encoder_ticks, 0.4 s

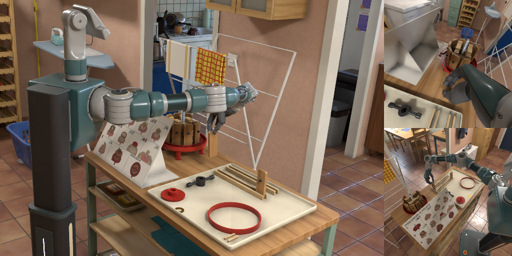R joints 93 47 -107 45 140 -87 -59, 582 -322 187, -42 13 -90, 48 87 -10, 7, tips 15 37 124, 23 58 125, 6 59 125, -10 43 55, -22 42 51. Torso joints 751. Base. Camera -1237 -945 903, 87 35 -35, 39 -92 5
3101,2585,835,2559,3641,1055,1378,7,15,37,124,23,58,125,6,59,125,-10,43,55,-22,42,51,751,0,0,2048

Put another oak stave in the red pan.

3138,2614,828,2660,3596,1343,1761,0,16,53,118,23,51,123,6,50,121,-10,43,55,-22,42,51,751,0,0,2048
